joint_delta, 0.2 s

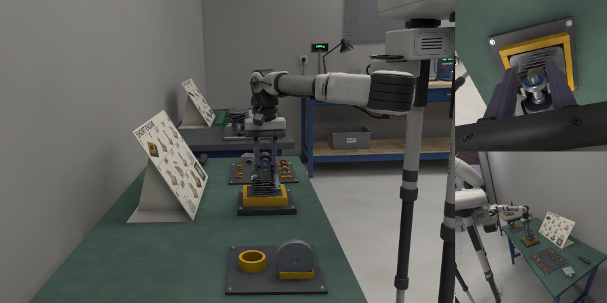R joints -76 96 84 126 82 91 39, 616 80 977, 0 0 -100, 100 -1 0, 34. Torso joints 668. Base. Camera 666 1247 1290, 5 -97 -23, -100 -4 -4

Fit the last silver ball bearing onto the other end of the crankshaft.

R500501500502502499496481 B500500500
